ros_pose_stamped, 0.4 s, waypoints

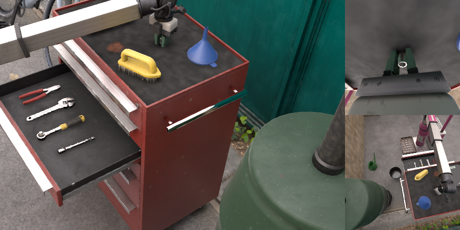R 299 1215 973, 0 0 -100, 94 34 0, 19. Camera 1425 346 1971, -55 46 -70, 59 80 7
pose: {position: {x: 0.2994, y: 1.2150, z: 0.9734}, orientation: {x: 0.574, y: 0.819, z: 0.000, w: 0.001}}
gripper: {position: 0.0188}

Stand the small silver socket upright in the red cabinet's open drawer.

pose: {position: {x: 0.2993, y: 1.2086, z: 0.9927}, orientation: {x: 0.574, y: 0.819, z: 0.000, w: 0.000}}
gripper: {position: 0.0132}
